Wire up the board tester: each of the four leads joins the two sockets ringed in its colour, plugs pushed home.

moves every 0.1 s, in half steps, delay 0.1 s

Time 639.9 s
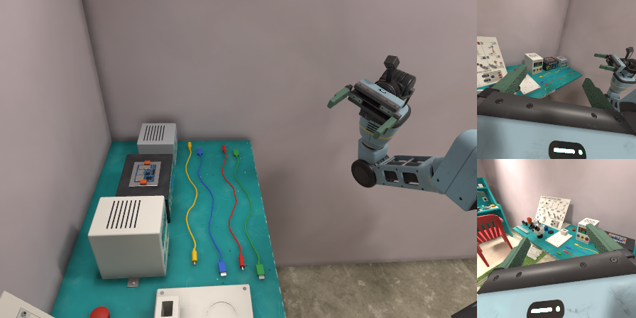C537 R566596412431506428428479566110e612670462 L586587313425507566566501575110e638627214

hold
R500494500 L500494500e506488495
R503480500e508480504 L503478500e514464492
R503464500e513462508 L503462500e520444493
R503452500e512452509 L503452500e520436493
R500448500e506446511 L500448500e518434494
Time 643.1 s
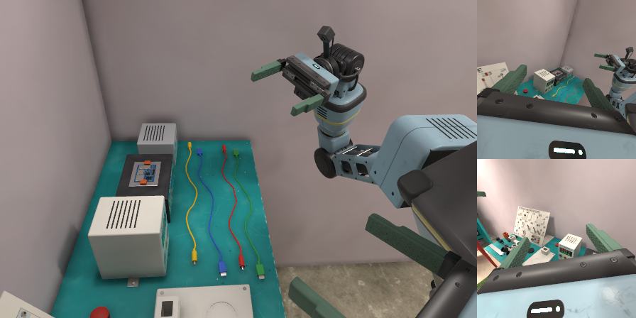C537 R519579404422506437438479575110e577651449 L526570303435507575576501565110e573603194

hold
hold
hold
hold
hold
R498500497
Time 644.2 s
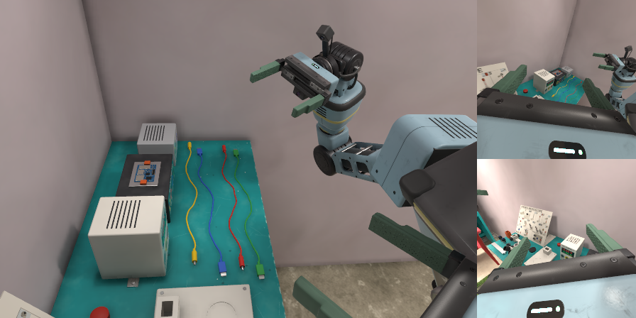C537 R519578401425509435435478573110e576649450 L527569303435507575576501566110e573603194

R486498468505492496500e484476509
R487498465506490495500e483472510
R484500462508490494500e480468510
R485502459510490493500e480464510
R484506457511490492500e481462511
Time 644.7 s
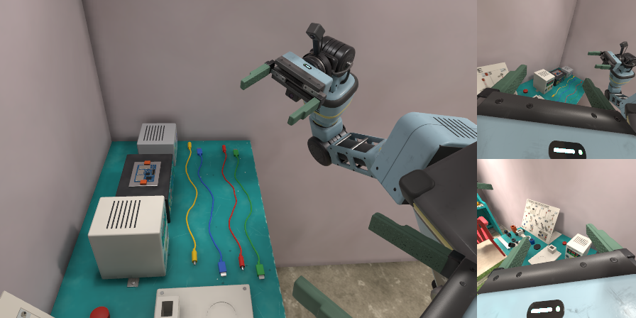C537 R515578391431517429428477565110e571642452 L527569303435507575575501566110e573603194

R484508457511492492500e485458513
R482512459513492490500e484456512
R481516461514494489500e483454510
R481520464513496488500e490452513
R481524467513498488500e495450514
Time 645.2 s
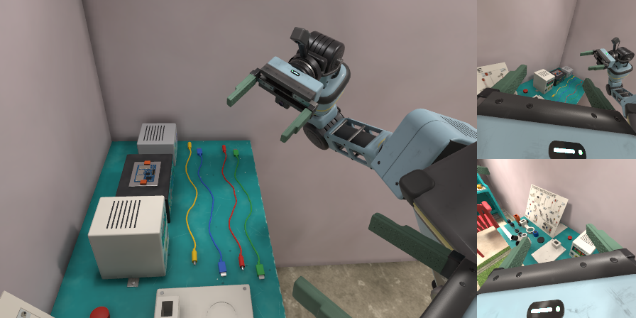C537 R510582380438532428421477557110e566630456 L527570303435507575576501566110e573603194

R479528475515498487500e500448513
R478532484515502487500e504448512
R477538489515504484500e507448512
R479540498515508484500e507450510
R477542509514510485500e514452509
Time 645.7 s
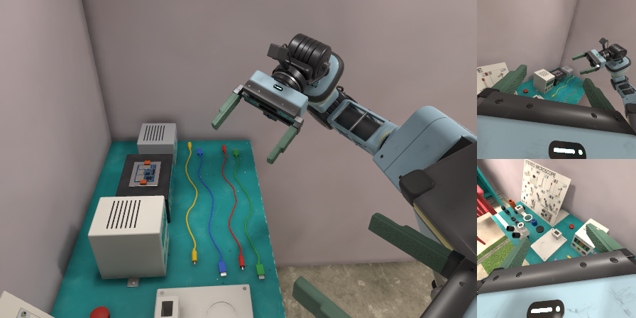C537 R504590375443550435419481556110e566616459 L527569303435507575576501566110e573603194

R476544518513512483500
R477544527513514483500e524452512
R480546537511516484500
R480548544511518484500e530458510
R485546551509520486500e529472509
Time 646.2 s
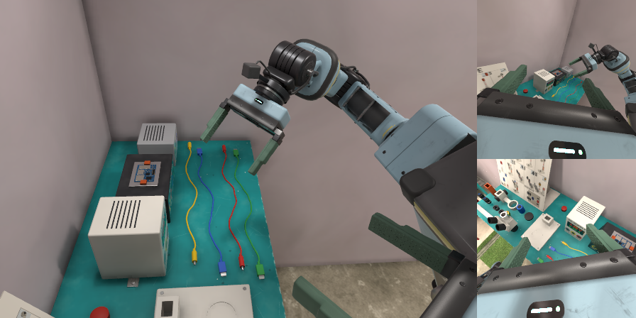C537 R497603383444566449425486564110e573602462 L527569303435507575576501566110e573603194

R488542558507522485500e535472507
R490542567507524485500e543468508
R495544568505524486500e541474505
R499540566503522488500e538482504
R501536566503522488500e535486504
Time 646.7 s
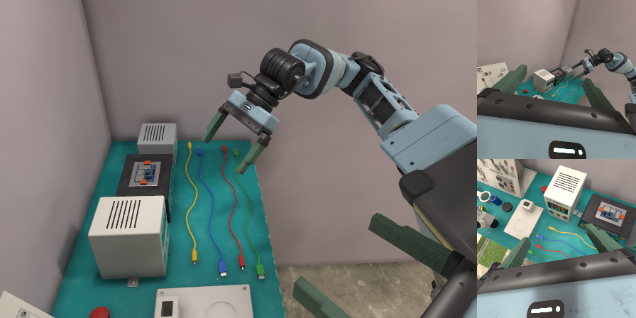C537 R495614399444575464438492578110e583594464 L527569303435507575576501566110e573603194

R506536565502522489500e537488503
R508534561500520490500e540488503
R508530558501518492500e533488501
R509526553501518492500e531492502
R512524546500516493500e528498501
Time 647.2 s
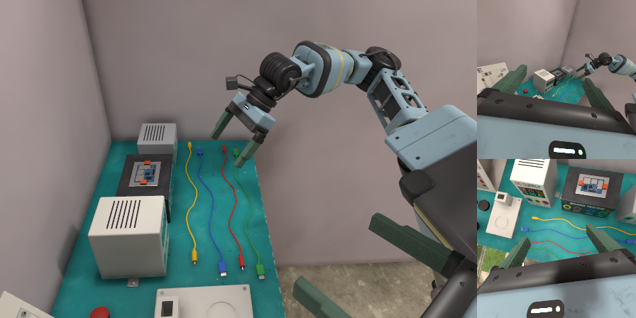C537 R497624416446581475454496589110e593590464 L527569303435507575576501566110e573603194

R512522540498514494500e524496499
R511518534499512496500e520500500
R507514527499510496500
R507510520
R505508514500504497500
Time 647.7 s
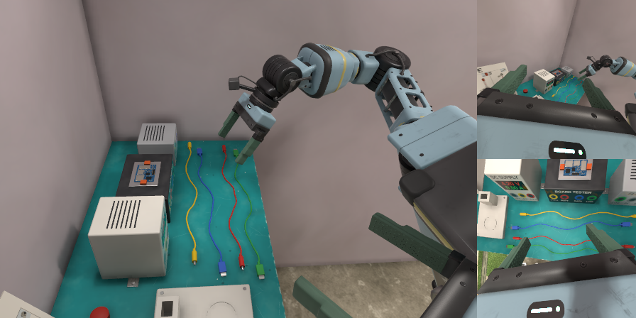C537 R499628425447582480464500593110e599590465 L527569303435507575576501566110e573603194

R503504508
hold
hold
hold
R492510486500490500460
R485520469500476500460
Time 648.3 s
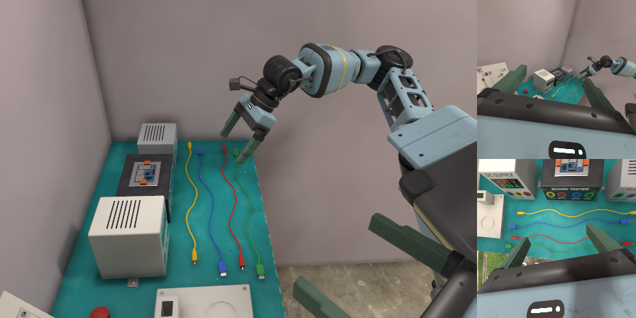C537 R500629427448583481466500594110e600589464 L527569303435507575576501566110e573603194

R476534453500462500460
R470542443500454500460
R468546437500448500460
R468546437500448500466
R468546437500448500500
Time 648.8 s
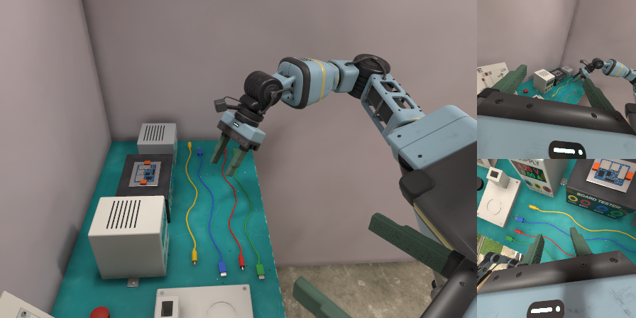C537 R493638414458583464434500575044e586596465 L527569303435507575575501566110e573603194

R468546437500446500500
R469546438502446499500
R469546438502448499500
R472544441500450500500
R474542445500452500500e428540456
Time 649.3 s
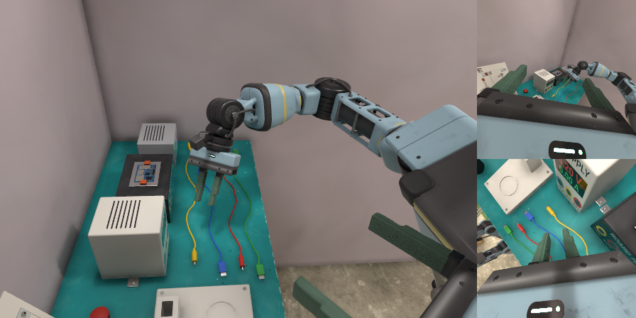C537 R485650399479584450408500539025e563611458 L527569303435507575575501566110e573603194

R479532458501462502500
R484520472501474502500
R492512486500486500500
hold
hold
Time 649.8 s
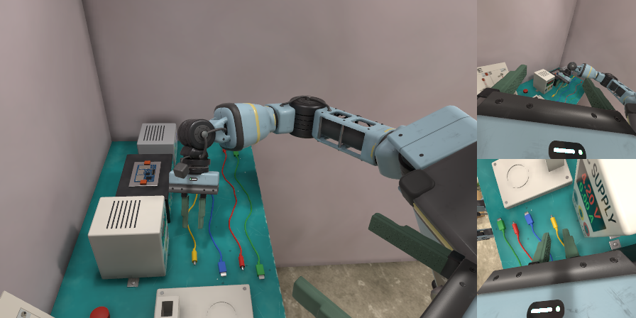C537 R479659387498585447400500503025e549619449 L527569303435507575576501566110e573603194

hold
hold
R503518488500498500500
R508536474500494500500
R508546467500492500500
R503546468
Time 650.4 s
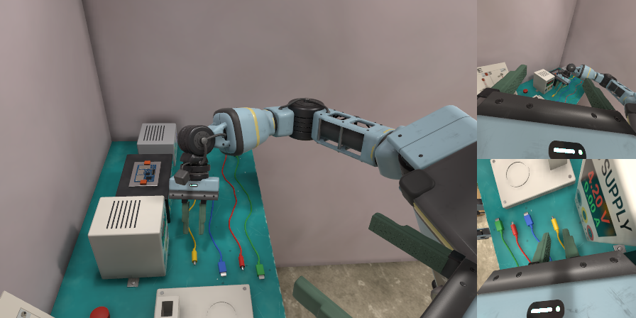C537 R480662385499585447400500502025e549620448 L527569303435507575576501566110e573603194

R503544473
R502534479
R501524484
R502518489501500502475
R501510494
